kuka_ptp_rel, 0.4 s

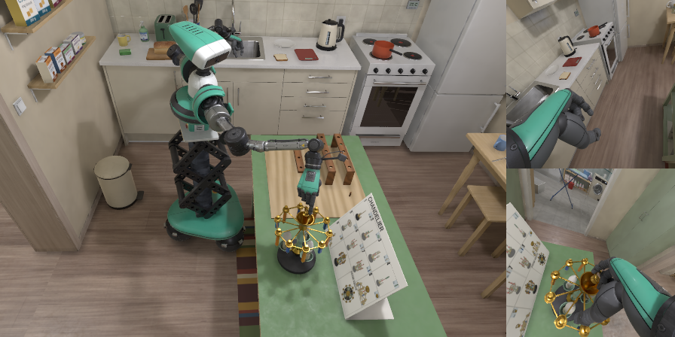R joints 118 87 -93 54 41 -98 89, 289 -826 326, 14 -10 -98, -63 -78 -1, 59, tips 15 -3 124, 16 99 125, 6 43 74, -10 40 66, -22 39 60. L joints 122 113 -78 134 88 -90 54, 327 404 380, 13 -23 -97, -87 -50 0, 16, tips 15 -25 124, 15 -69 126, 6 -43 74, -10 -40 66, -22 -39 59. Torso joints 290. Base. Camera -218 -1558 1278, 24 69 -68, 95 -29 4

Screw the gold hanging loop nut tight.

R: PTP_REL {A1 -0.66, A2 -2.84, A3 -0.11, A4 -5.54, A5 0.43, A6 2.58, A7 -1.73}
R: GRIP(44.6)
R: SET_thumb({thumb_x -0.6, thumb_y 10.7, thumb_z 0.0})
R: SET_index({index_x 0.7, index_y -16.4, index_z 1.8})
L: PTP_REL {A1 -0.08, A2 -0.18, A3 -0.09, A4 -0.11, A5 -0.10, A6 0.06, A7 0.07}
L: GRIP(16.2)
